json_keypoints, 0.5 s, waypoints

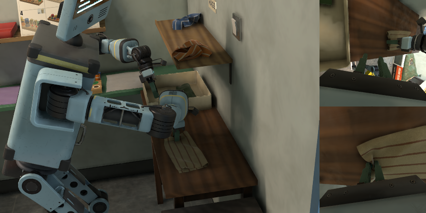R 464 36 16, -1 16 -99, 13 -98 -16, 12. L 410 227 139, 21 -49 -85, -17 -87 46, 31. Base. Camera 252 -1578 994, 8 89 -45, 99 -13 -8
{"right": {"points": [465.9, 17.6, 135.0, 462.3, 51.9, 19.0, 466.3, 20.8, 14.0]}, "left": {"points": [384.5, 285.3, 240.4, 405.9, 204.7, 150.4, 414.7, 249.4, 127.0]}, "base": [0.0, 0.0, 0.000]}

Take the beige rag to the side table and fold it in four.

{"right": {"points": [469.2, -15.9, 127.6, 463.3, 35.4, 18.8, 465.9, 16.1, 11.5]}, "left": {"points": [384.8, 285.2, 240.4, 406.1, 204.6, 150.4, 414.8, 249.3, 127.0]}, "base": [0.0, -0.1, 0.000]}
